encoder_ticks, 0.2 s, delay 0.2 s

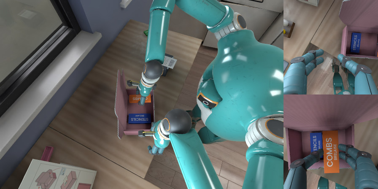R joints 132 38 -113 110 -80 54 1, 441 -17 124, 27 1 -96, 0 -100 -1, 35, tips 0 -26 145, 12 27 146, -12 26 146. L joints 99 80 -68 133 -87 86 -13, 390 209 192, 27 0 -96, 2 -100 0, 36, tips 0 27 146, 12 -26 147, -12 -26 146. Torso joints 474. Base. Camera 406 337 824, 3 -47 -88, -100 1 -4
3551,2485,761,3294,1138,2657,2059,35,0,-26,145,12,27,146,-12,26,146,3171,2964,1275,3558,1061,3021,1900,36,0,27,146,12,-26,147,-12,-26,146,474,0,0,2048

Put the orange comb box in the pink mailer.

3492,2446,729,3273,1062,2614,2101,20,0,-17,142,12,20,145,-12,19,145,3171,2965,1276,3558,1061,3021,1899,35,0,27,146,12,-26,147,-12,-25,146,474,0,0,2048
